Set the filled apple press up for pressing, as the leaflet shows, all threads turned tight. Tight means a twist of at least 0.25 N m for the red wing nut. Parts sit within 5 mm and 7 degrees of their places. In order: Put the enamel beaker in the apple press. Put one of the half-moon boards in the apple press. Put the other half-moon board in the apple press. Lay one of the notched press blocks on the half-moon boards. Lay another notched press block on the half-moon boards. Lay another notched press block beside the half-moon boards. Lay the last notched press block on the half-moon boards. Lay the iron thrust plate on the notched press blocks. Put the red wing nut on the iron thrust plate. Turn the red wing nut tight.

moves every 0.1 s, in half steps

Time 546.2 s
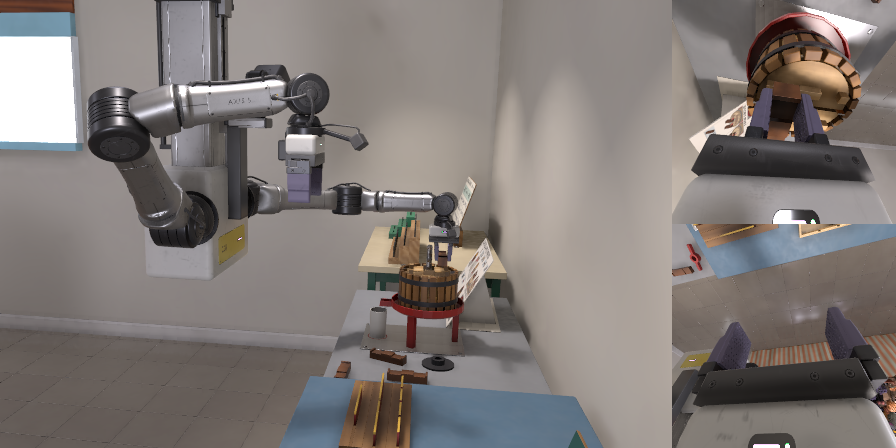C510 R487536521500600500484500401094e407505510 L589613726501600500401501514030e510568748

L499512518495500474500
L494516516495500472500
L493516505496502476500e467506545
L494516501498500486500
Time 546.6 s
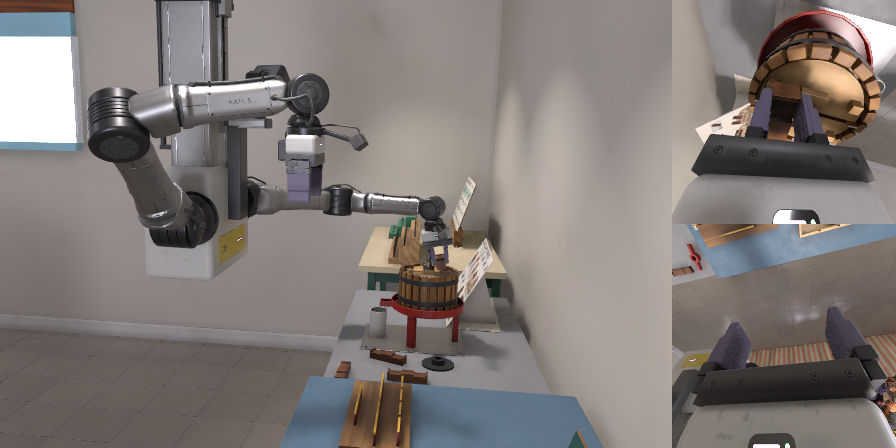C510 R486536521500600500484500401094e407505510 L588616729520598497403521514030e503570759

L494512501499500494500
L494512501
L494514501501500502500
L498516501501500513500
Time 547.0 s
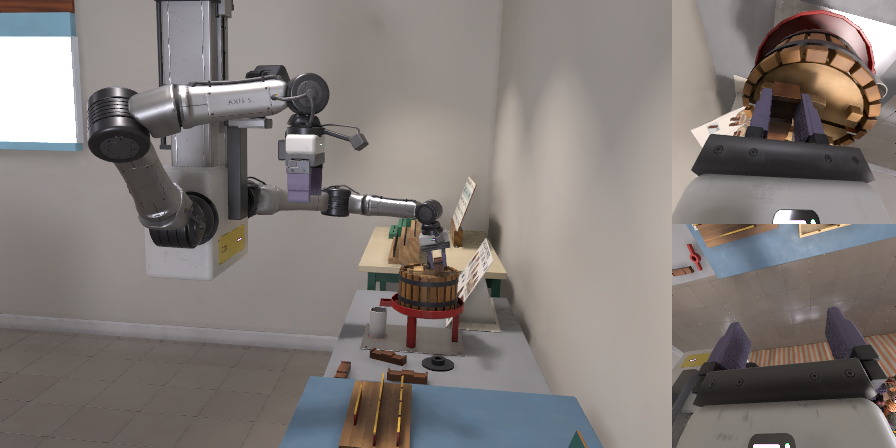C510 R486536521500600500484500401094e407505510 L587619729520598497403520514030e501571761

L504514500503500523500
L506510499505500526500
L506510498504500524500
L502506499503500516500
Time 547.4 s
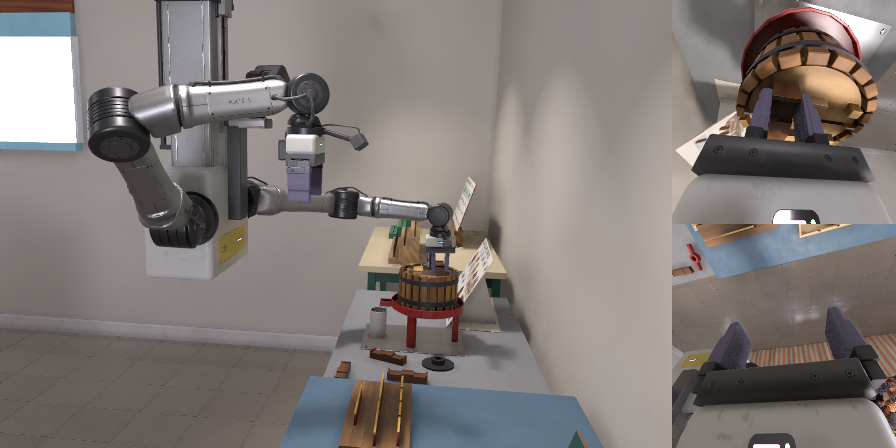C510 R486536521500600500484500401094e407505510 L588622729502600499401502514030e508572752

hold
L501500502501500502500
hold
hold
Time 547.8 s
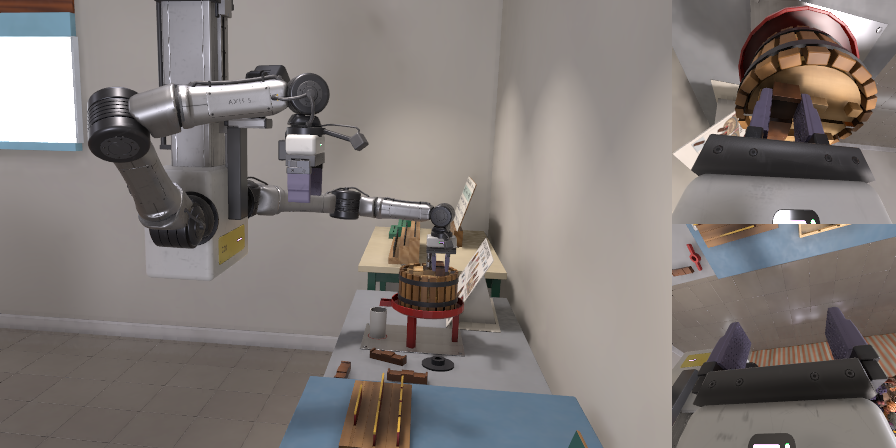C510 R487536521500600500484500401094e407505510 L588622729500600500401500514030e509572750

hold
L500500500500500500510
L500498500500500500509
hold
hold
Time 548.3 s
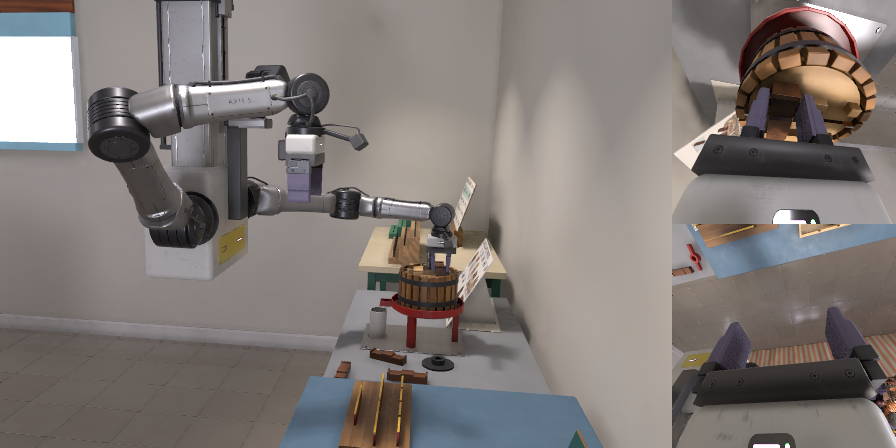C510 R486536521500600500484500401094e407505510 L588622729500600500401500514040e509572750

L500498500500500500511
L500478500
L496456495
L481442482500494500500
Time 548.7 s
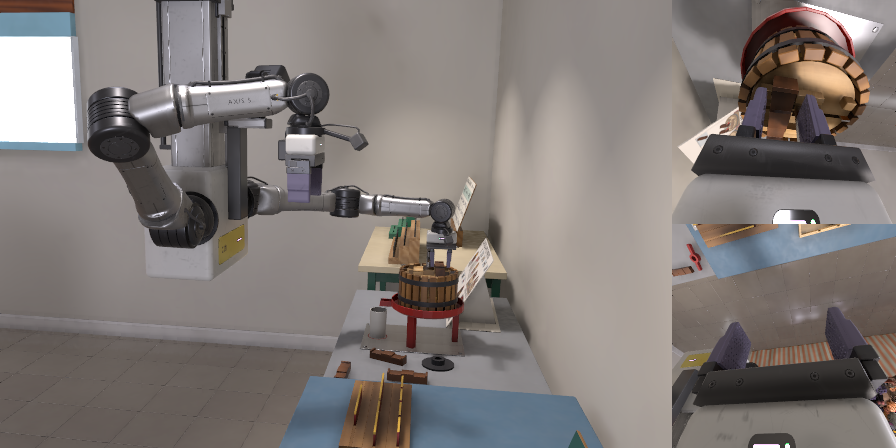C510 R486536521500600500484500401094e407505510 L588617728500600500401500514045e509570750

L459442465501488502500
L441458449501478502500e477480534
L430482438500466500500
L420514430500460500500
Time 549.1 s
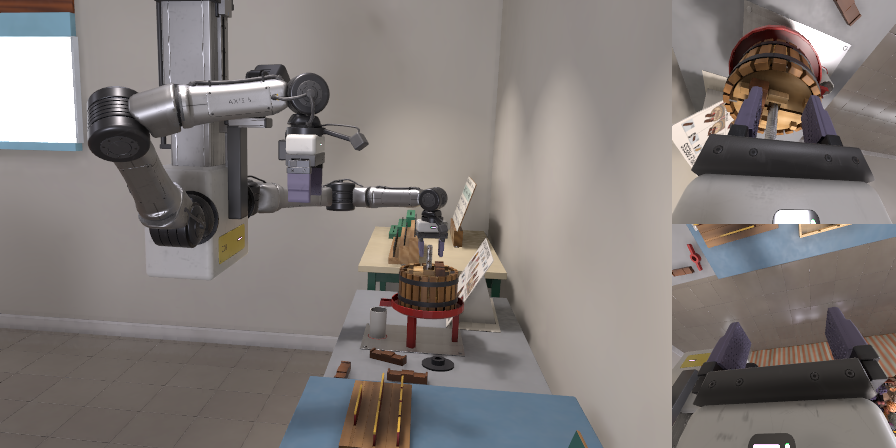C510 R487536521500600500484500401094e407504510 L578608720500600500400500502051e504566757

L417546427500456500500
L423572431498452501500
L430590438498452501500
L439604448499452503500e495542498
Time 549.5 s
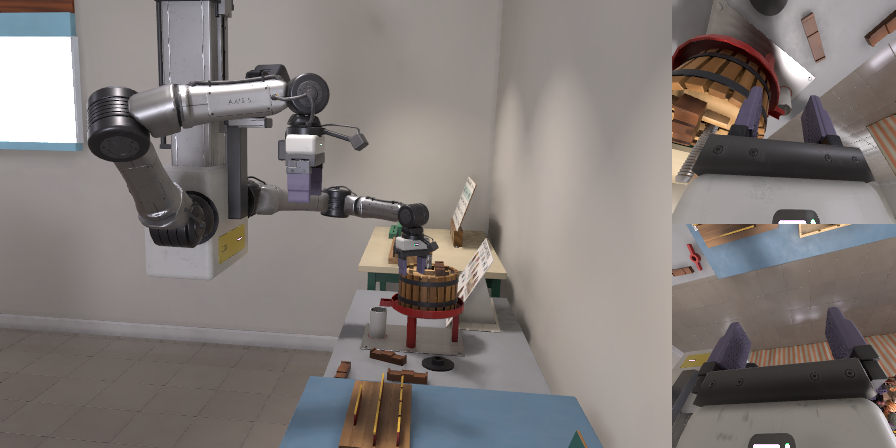C510 R487536521500600500484500401094e407504510 L560622703501600500407501464051e501573760

L448612455499454503500
L458616463500454500500
L465620469500452500500
L475622478500452500500
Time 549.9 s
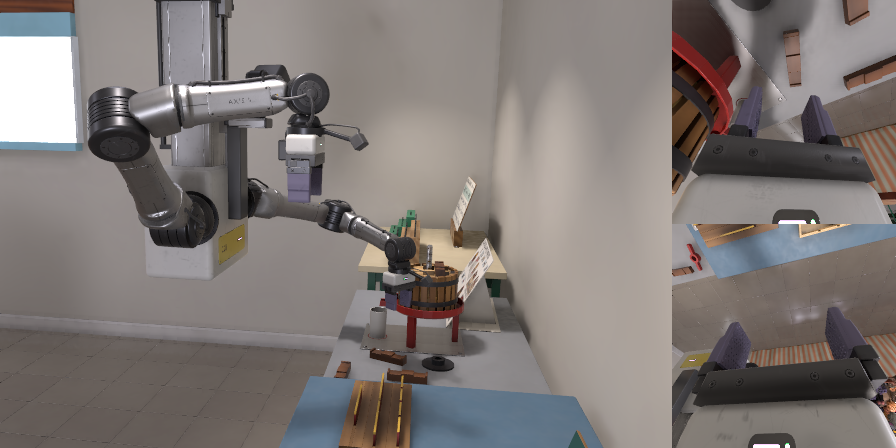C510 R486536521500600500484500401094e407505510 L550647695500600501426501433051e500585758

L483618486500456500500e497554477
L491594493499466498500e497540482
L497564497499476498500
L500532500500488500500
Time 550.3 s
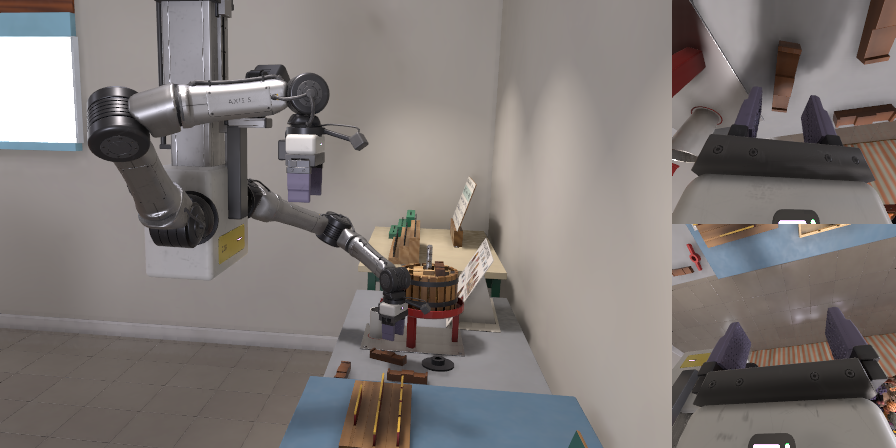C510 R486536521500600500484500401094e407504510 L547668693500600501446501416051e500595753

hold
hold
hold
hold
L500500500
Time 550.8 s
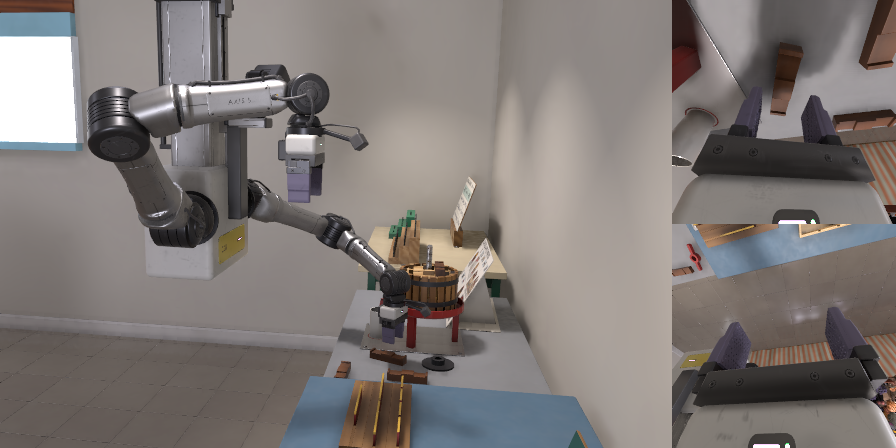C510 R486536521500600500484500401094e407504510 L547669693500600501447501415051e500595753

L507508495
L521522487498500501500
L527538482
L524554481
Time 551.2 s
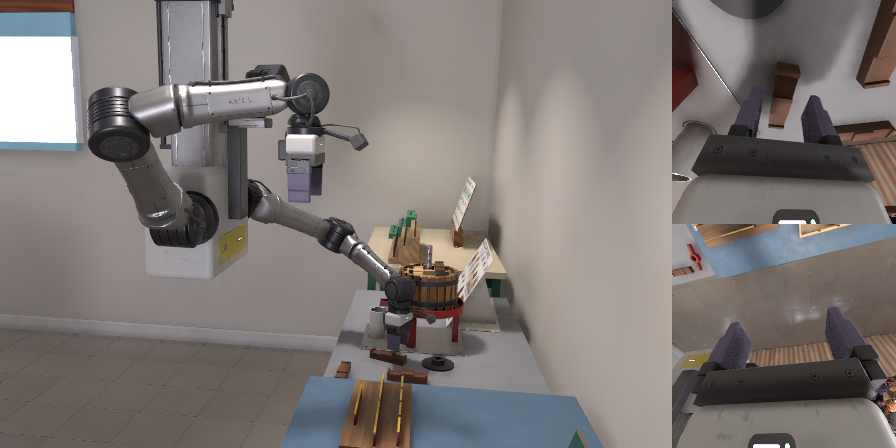C510 R487536521500600500484500401094e407504510 L552675690499600500447500415051e502598748

L517552488
L507536495499498498500
L503520501499498498470
L500510500
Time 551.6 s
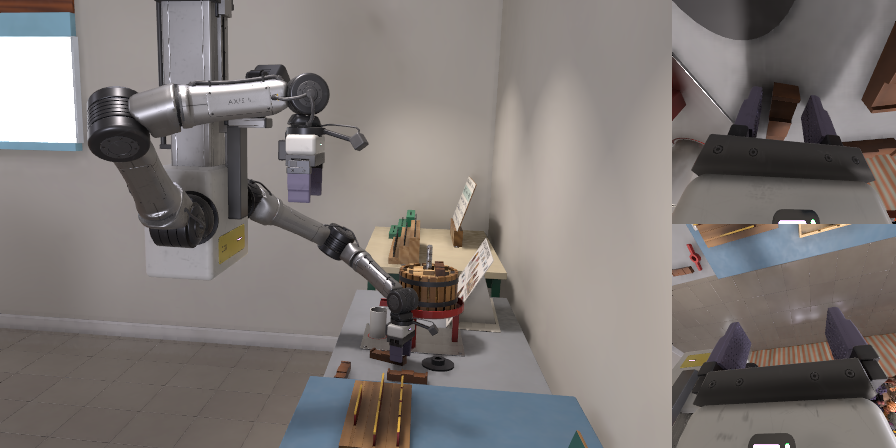C510 R486536521500600500484500401094e407504510 L553683689500600499448499415051e502603743

hold
hold
L501500502
L501500502
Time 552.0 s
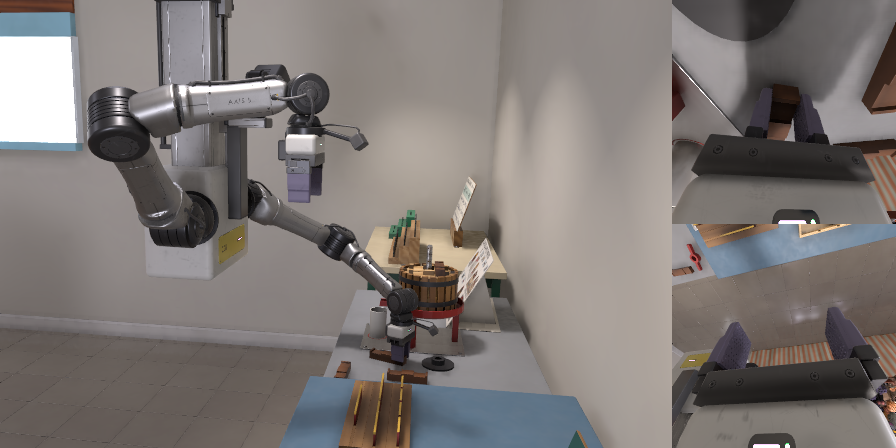C510 R486536521500600500484500401094e407504510 L553683689500600499448500415030e502603743

hold
hold
L500474500500500500490
L500444500
L503408503e508452529
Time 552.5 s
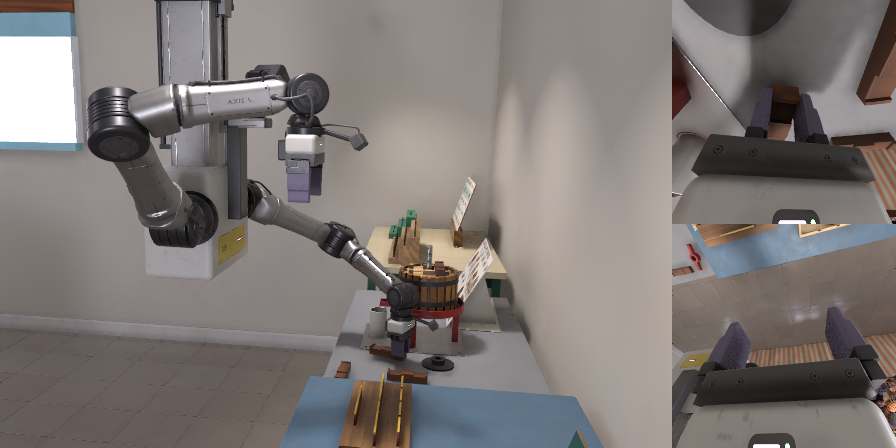C510 R486536521500600500484500401094e407504510 L553677689500600499448500415030e502600745

L503382507
L505368511501502502500
L506368515501506502500
L509368520500528500500
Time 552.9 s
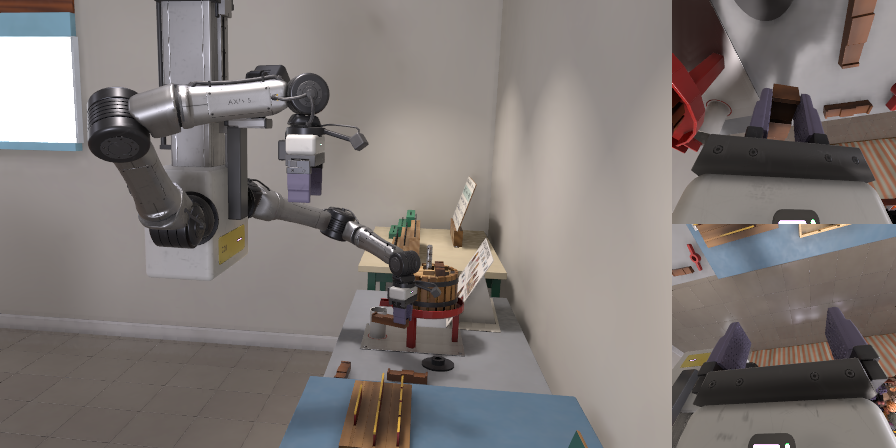C510 R486536521500600500484500401094e407505510 L554650691500600500446500416030e503587753

L513370529500550500500e499432529
L516376543501564502500
L521384554501570502500
L526402571501572502500
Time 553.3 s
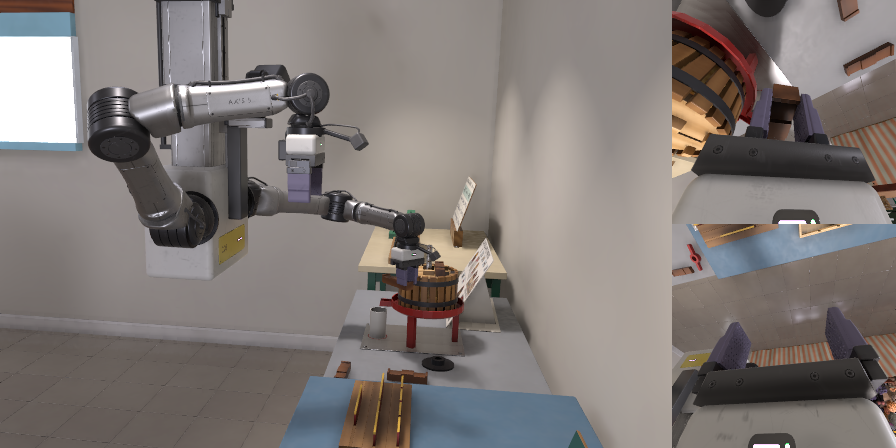C510 R487536521500600500484500401094e407505510 L558622700500600500415500448030e502574760

L532420586500570500500
L538452599500568500500
L539482603502564499500
L533504584502552499500
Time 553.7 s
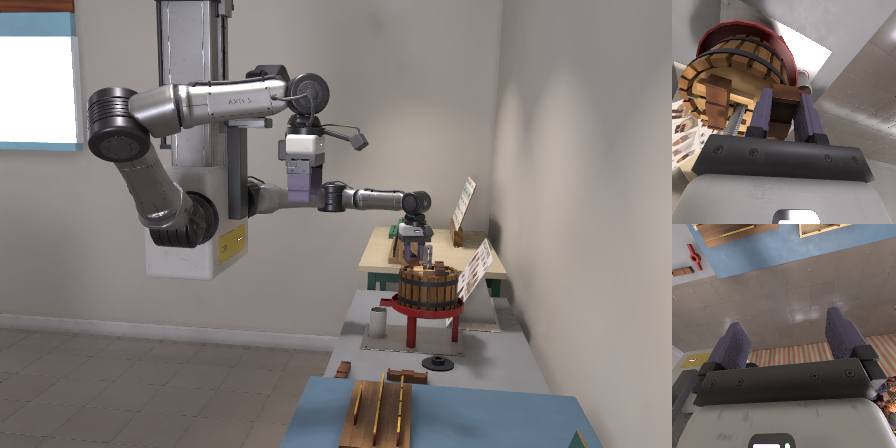C510 R487536521500600500484500401094e407505510 L565611721500600500400500496030e497568765

L523512560502538499500
L513510529502520499500e497496503
L504504509e497492503
L501500502500500500500
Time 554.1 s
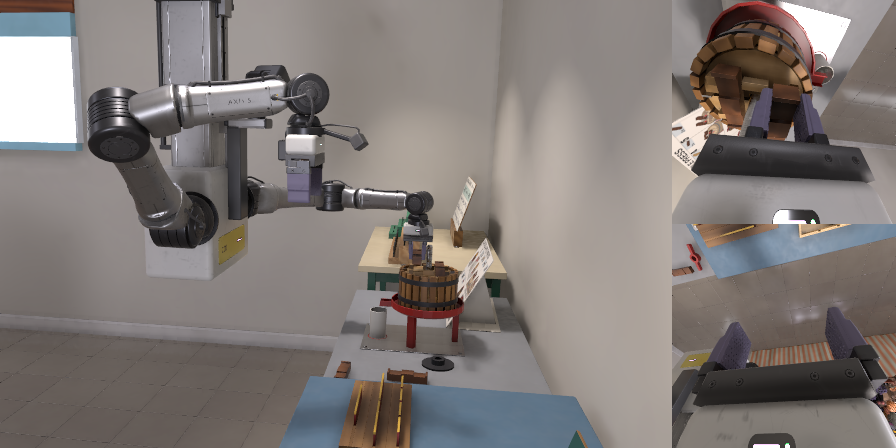C510 R486536521500600500484500401094e407505510 L569612729500600500401500514030e496568767

L500500500
L501502502501500502500
L503508507501500513500
L505512513502498525500
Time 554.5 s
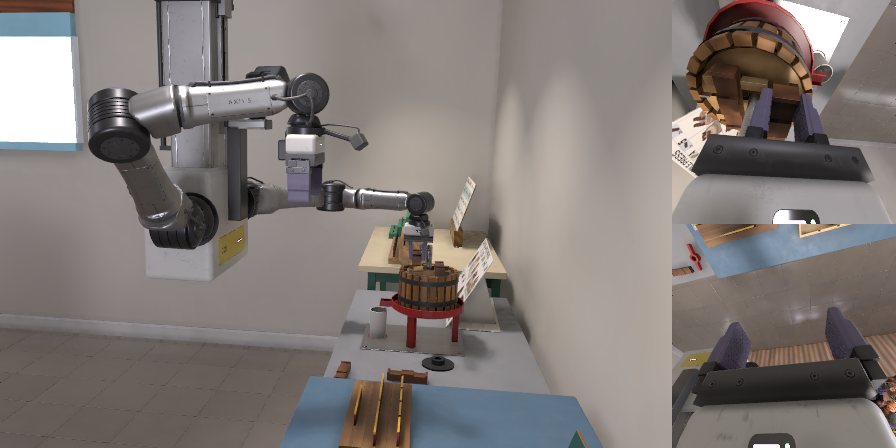C510 R486536521500600500484500401094e407505510 L569613730496600501401496514030e497568765

L507514506504500529500
L506514499504500524500
L506516499504500514500
L507516501
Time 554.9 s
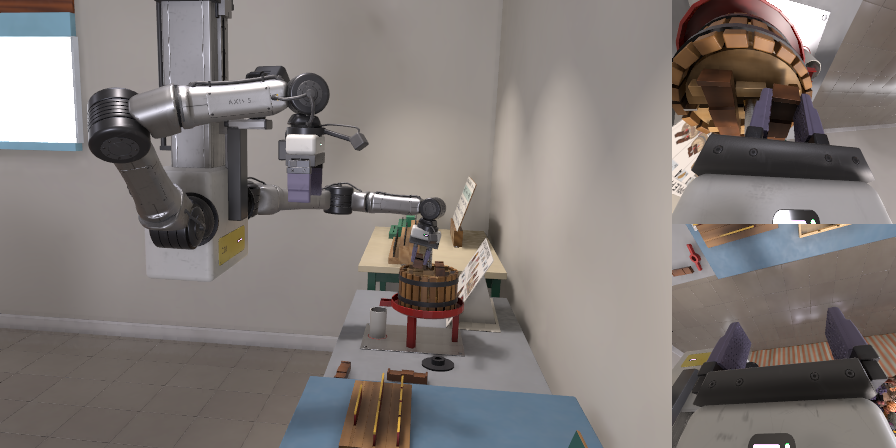C510 R487536520500600500484500401094e407505510 L570616731479598503403478513030e504569758

L509514501
L508512499
L502512499499500487500
L496514500497500477500
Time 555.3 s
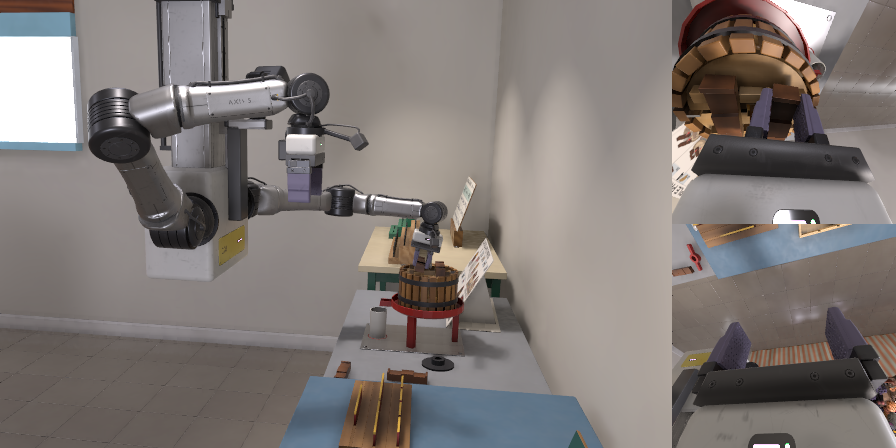C510 R487536520500600500484500401094e407505510 L572619730482598503403482513030e503570758

L492512501495500474500
L496510500496500476500
L498506501497500484500
L500504500499500492500
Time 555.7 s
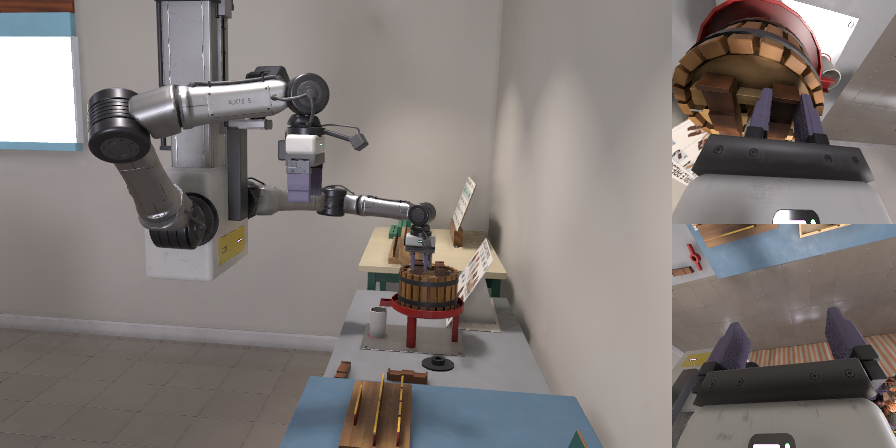C510 R486536521500600500484500401094e407505510 L571622731499600500401499514030e497572765

L500502500
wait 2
L500500500500500500510
L500500500500500500509
hold
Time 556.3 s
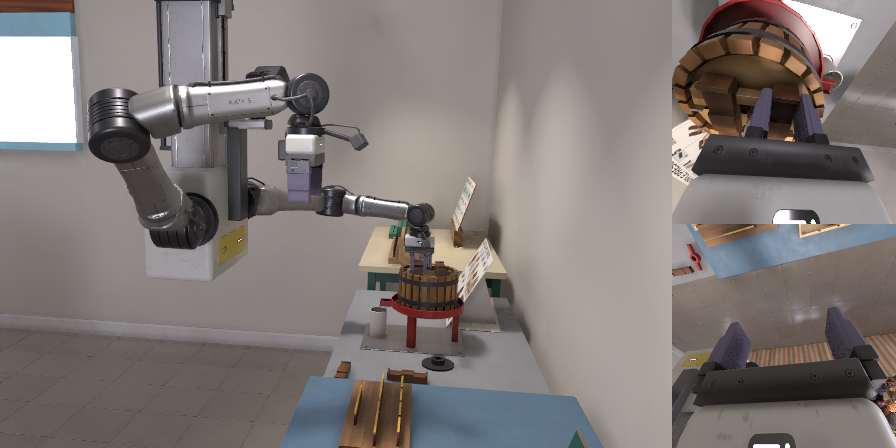C510 R486536521500600500484500401094e407505510 L570622731500600500401500514030e497572766

hold
hold
hold
L500496500500500500511
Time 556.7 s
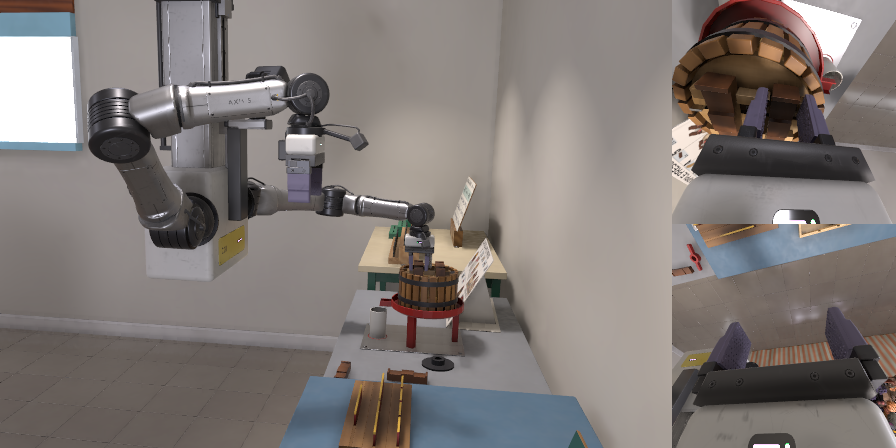C510 R486536521500600500484500401094e407505510 L570622731500600500401500514039e497572766

L500476500
L499456498
L487454486
L471468467
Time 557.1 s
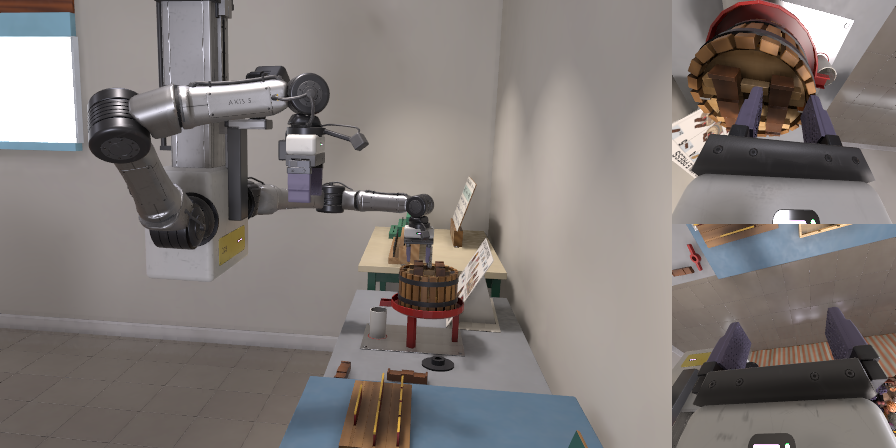C510 R487536521500600500484500401094e407505510 L569614728500600500401500514050e496569766

L448492439e492494508
L428514418501502502500e491500508
L417532407e493510505
L416546405498502501500e499522498
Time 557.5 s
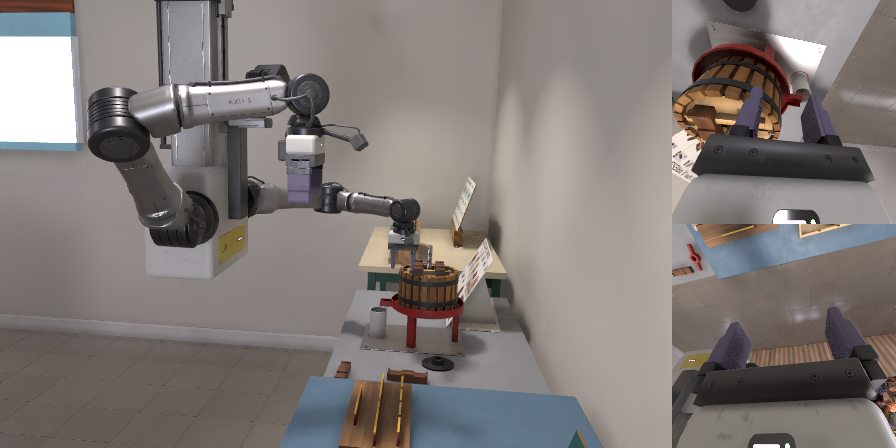C510 R486536521500600500484500401094e407505510 L553618711500600500401500515050e495570768

L417554407498502501500e508526488
L419560406
L420564410500502500500
L423570411
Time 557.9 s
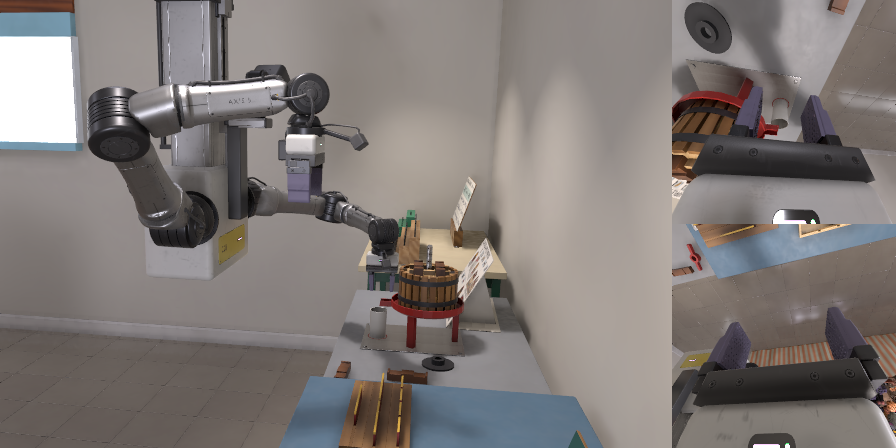C510 R486536521500600500484500401094e407505510 L535631691501600500401500516050e497576764

L425574415498502501500
L428580418
L432584422501502502500
L433588424500504500500e521558441
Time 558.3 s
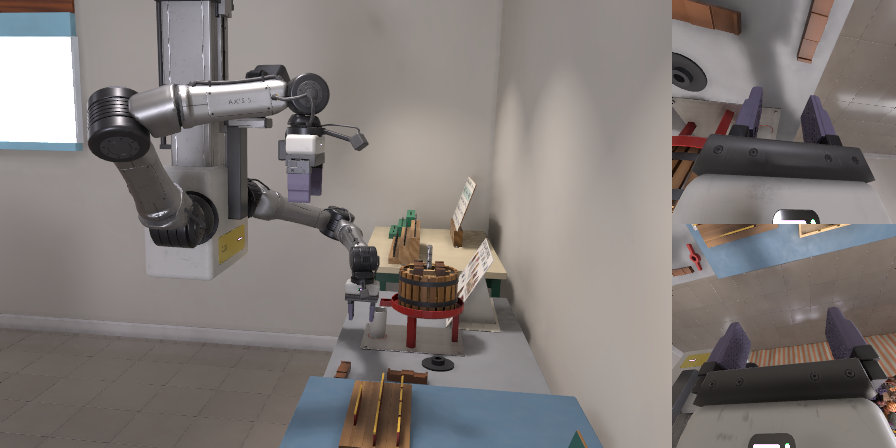C510 R486536521500600500484500401094e407504510 L520649673500600500402500518050e502589753

L437592429
L443592437
L455576452
L471554467500502500500
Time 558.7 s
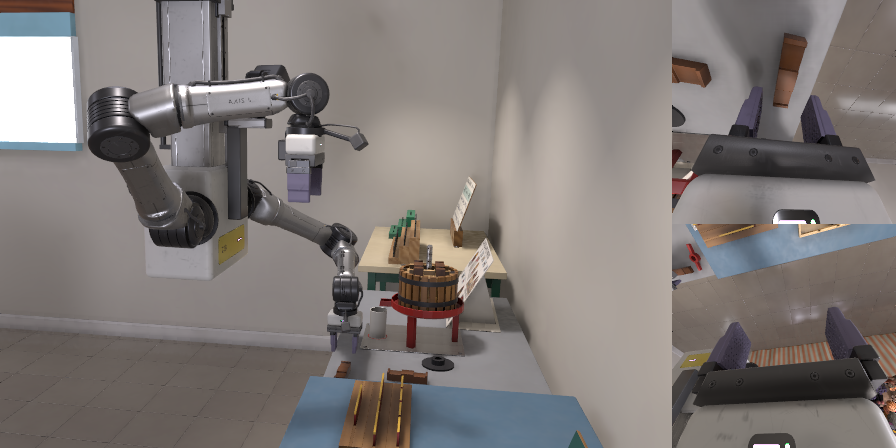C510 R486536520500600500484500401094e407505510 L508667660500600500402500519050e504602741

L487528486
hold
hold
L500498500
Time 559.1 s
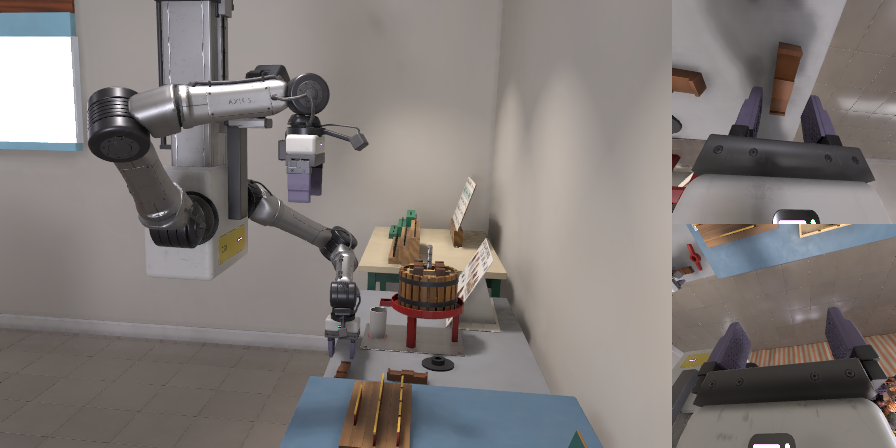C510 R487536521500600500484500401094e407505510 L507669659500600500402500519050e504605738

hold
hold
L498518486
L494538470
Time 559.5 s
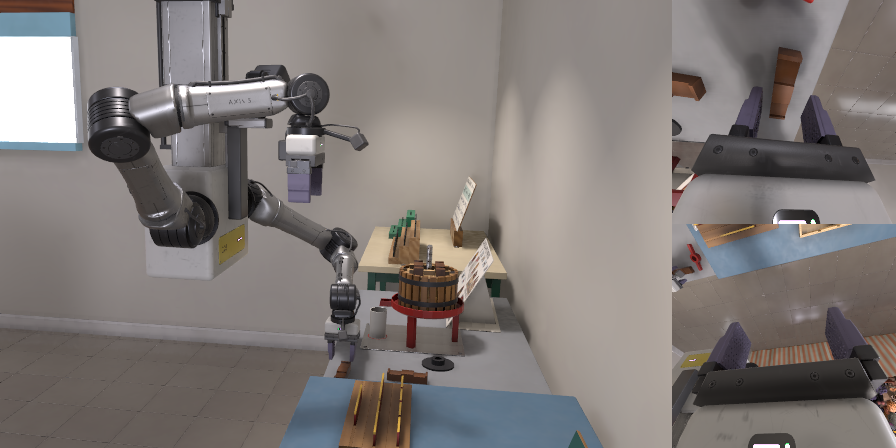C510 R487536521500600500484500401094e407505510 L507672657500600500402500519050e504606737

L491556465498500501500
L494564470
L498550486
L498530496500498500471
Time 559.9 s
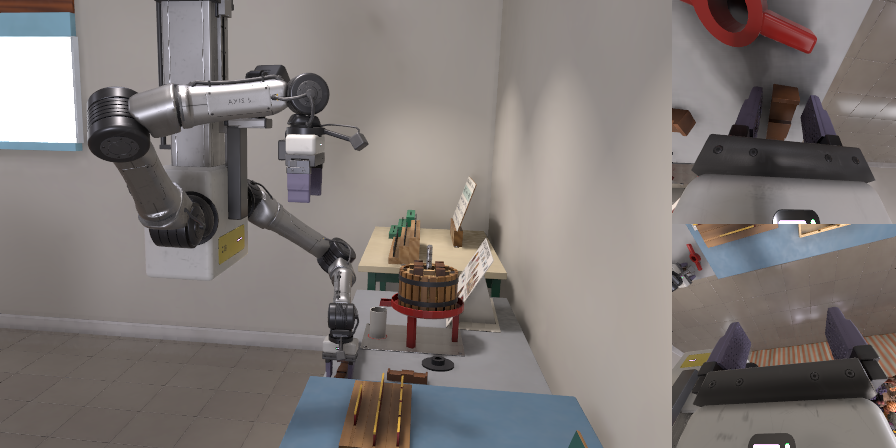C510 R486536521500600500484500401094e407505510 L506683652500600500402500519050e502613730

L500514500
L500506500500500500500
L500502500
hold
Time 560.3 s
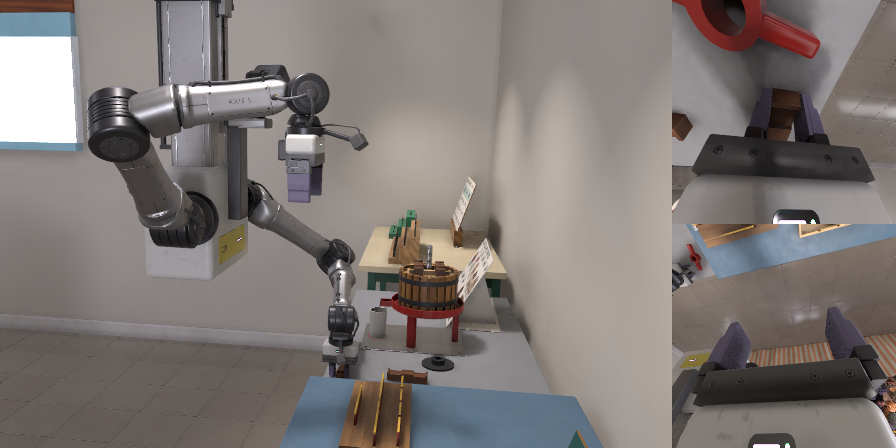C510 R486536521500600500484500401094e407505510 L506685652500600500402500519030e502614730

hold
L504476505500502500490
L509450511500506500490e516466517
L526426530500524500500
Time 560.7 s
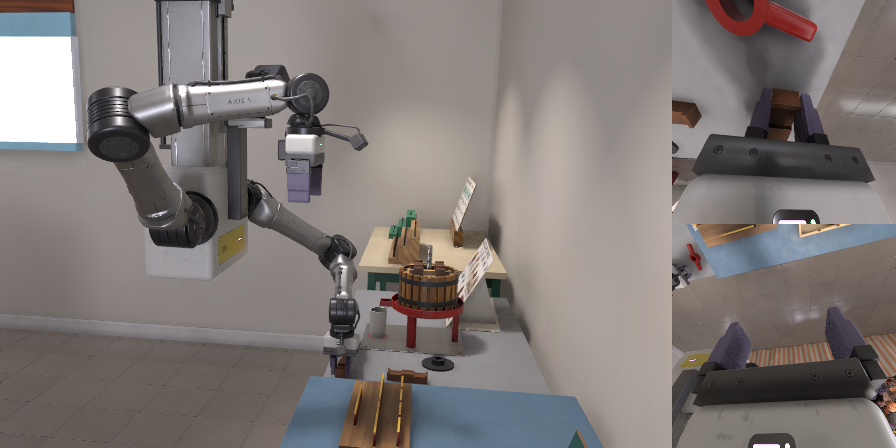C510 R486536521500600500484500401094e407505510 L507677653500600499403500523030e503610731

L541410550500544500500
L550400566500560500500
L552400571500570500500
L555402572500576500500
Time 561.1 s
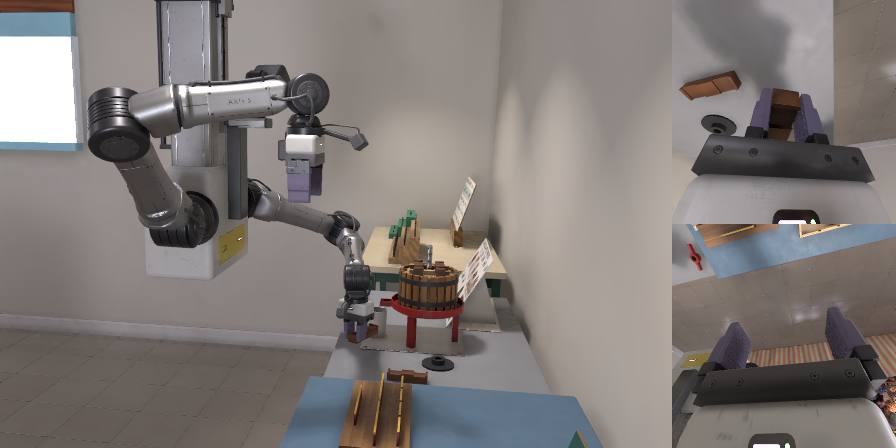C510 R486536521500600500484500401094e407505510 L518656668500600499424500565030e506592745

L557404573502578499500
L561406576502578499500
L562412580500578500500
L564418584500578500500
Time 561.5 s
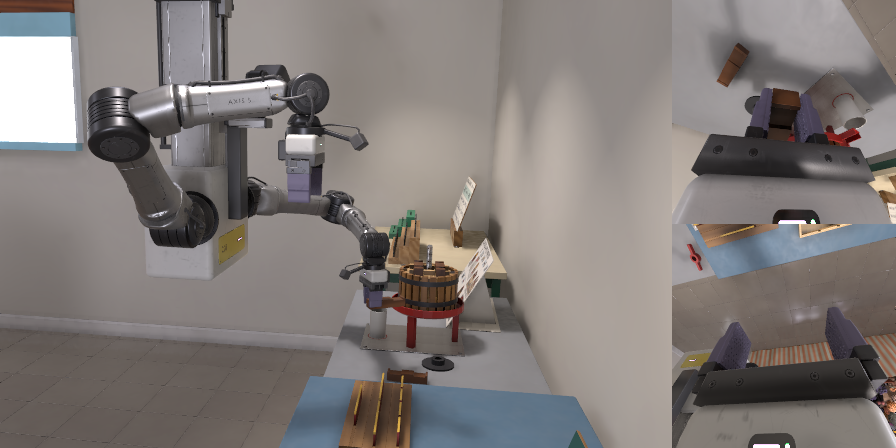C510 R486536521500600500484500401094e407505510 L532636685500600499473501596030e502575758

L565422585500576500500
L569428590502560499500
L572436593502540499500e474464531
L573444595500522500500e478470525
